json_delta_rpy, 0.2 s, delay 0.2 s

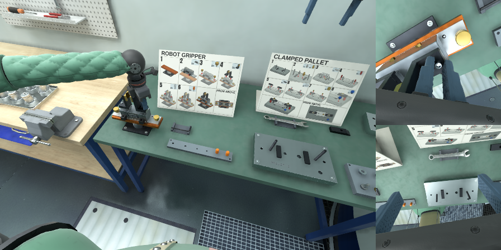R 860 -349 1329, 0 0 -100, 0 -100 0, 110. L 678 289 1014, 0 0 -100, -75 -66 0, 13. Base. Head 8 49. Camera 142 12 1556, 64 10 -76, 15 -99 0

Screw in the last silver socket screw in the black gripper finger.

{"left": {"position": {"x": -0.3, "y": -0.1, "z": -0.5}, "rotation": {"roll": 0.0, "pitch": 0.0, "yaw": 22.6}}}
